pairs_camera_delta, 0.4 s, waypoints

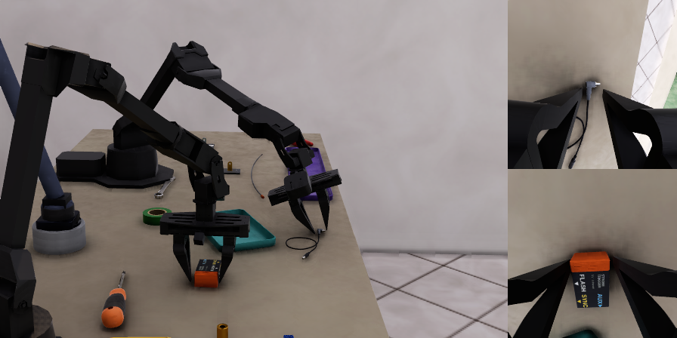R -84 182 1228, -1 96 29, -100 -3 6, 49. L 135 120 1467, 34 92 20, 93 -31 -19, 25. Camera 538, 2 -96 -28

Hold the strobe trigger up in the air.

R: position x=+0 y=+0 z=+0 rotation rx=+0.0 ry=-0.1 rz=+0.0 grip=-20 | L: position x=+0 y=+1 z=+0 rotation rx=+0.3 ry=+0.0 rz=-0.1 grip=-8
